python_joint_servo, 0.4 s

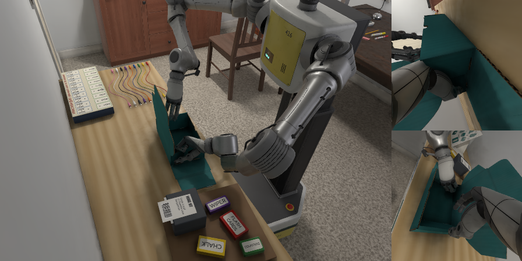R joints 71 61 -103 128 25 -36 43, 520 -105 114, 18 -8 -98, 37 93 -1, 51, tips 13 17 134, 25 84 136, 7 84 135, -11 44 72. L joints 66 43 -123 105 -44 -57 63, 568 80 26, 86 10 -50, -11 99 1, 0, tips 17 -42 133, 26 -57 134, 6 -55 134, -11 -46 60. Torso joints 757. Base. Camera 779 806 911, -27 -67 -69, -94 35 3
right.servo_j([1.239, 1.061, -1.795, 2.240, 0.431, -0.622, 0.752])
right.gripper.move(0.051)
right.move_thumb(0.013, 0.017, 0.134)
right.move_index(0.025, 0.084, 0.136)
right.move_middle(0.007, 0.084, 0.135)
right.move_ring(-0.011, 0.044, 0.072)
left.servo_j([1.148, 0.742, -2.155, 1.828, -0.762, -0.987, 1.101])
left.gripper.move(0.000)
left.move_thumb(0.017, -0.042, 0.133)
left.move_index(0.026, -0.057, 0.134)
left.move_middle(0.006, -0.055, 0.134)
left.move_ring(-0.011, -0.046, 0.060)
torso.move(0.757)
base.move(0.000, 0.000, 0.000)

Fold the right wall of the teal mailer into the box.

right.servo_j([1.319, 1.071, -1.921, 2.216, 0.399, -0.527, 0.536])
right.move_thumb(0.013, 0.016, 0.134)
left.servo_j([1.123, 0.728, -2.156, 1.791, -0.809, -1.013, 1.107])
left.move_thumb(0.020, -0.068, 0.122)
left.move_index(0.022, -0.045, 0.129)
left.move_middle(0.006, -0.045, 0.128)
left.move_ring(-0.011, -0.046, 0.061)
torso.move(0.756)
